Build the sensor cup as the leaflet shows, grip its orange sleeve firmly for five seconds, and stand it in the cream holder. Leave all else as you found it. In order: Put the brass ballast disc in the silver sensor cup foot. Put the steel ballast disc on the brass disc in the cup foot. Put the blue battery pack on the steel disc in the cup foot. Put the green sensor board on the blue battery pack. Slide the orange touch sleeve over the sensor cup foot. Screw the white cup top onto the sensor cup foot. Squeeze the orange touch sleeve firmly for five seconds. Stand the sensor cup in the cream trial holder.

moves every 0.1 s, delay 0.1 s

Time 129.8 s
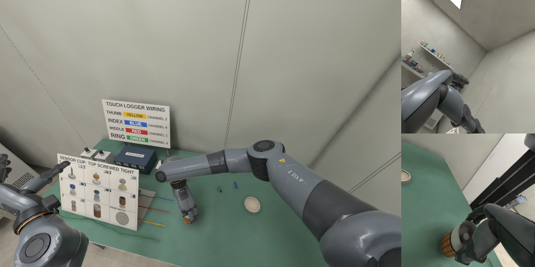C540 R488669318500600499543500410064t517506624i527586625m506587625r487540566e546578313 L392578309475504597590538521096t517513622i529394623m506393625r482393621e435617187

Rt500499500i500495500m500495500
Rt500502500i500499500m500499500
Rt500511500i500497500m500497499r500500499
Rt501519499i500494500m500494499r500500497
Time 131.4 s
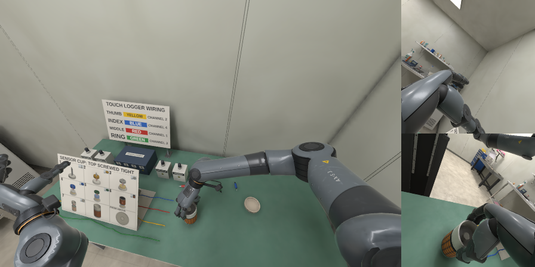C540 R488669318500600499420500440058t516508623i527583624m506583624r487542557e577576310 L392579309475504597590538521096t517513622i529394623m506393625r482393621e435617187

R501502501501523500500
R501502501501522500500
R501501500500519500500
hold
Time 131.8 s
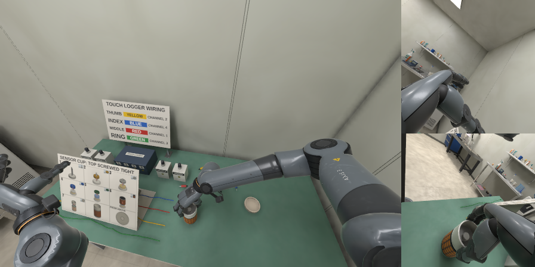C540 R488669318500600500405500468058t516508623i527583624m506583624r486542556e582573309 L392578309475504597590538521096t517513622i529394623m506393625r482393621e435617187

hold
R501501500500501500500
hold
hold
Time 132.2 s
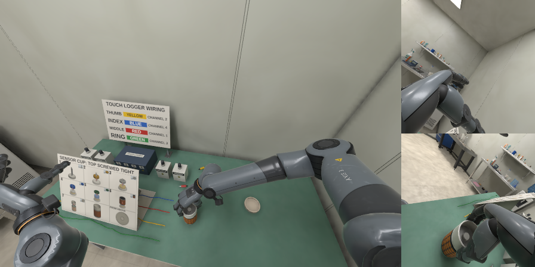C540 R488669318500600499404500471058t516508623i527583624m506583624r486542556e583573309 L392578309475504597590538521096t517513622i529394623m506393625r482393621e435617187

hold
Re504508496
Re507515492
Re506514492
hold
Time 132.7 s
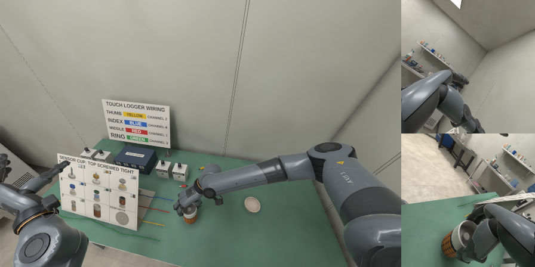C540 R488669317500600499404500471058t516508623i527583624m506584624r486542556e585577307 L392578309475504597590538521096t517513622i529394623m506393625r482393621e435617187

hold
Rt503520498r500501500
Rt502510500i500495500m500495500
Rt500499500i500501500m500500501r500499500
Rm500501500r500499500
Rt500498500i500501500m500502500
Rt500498500i500502500m500502499
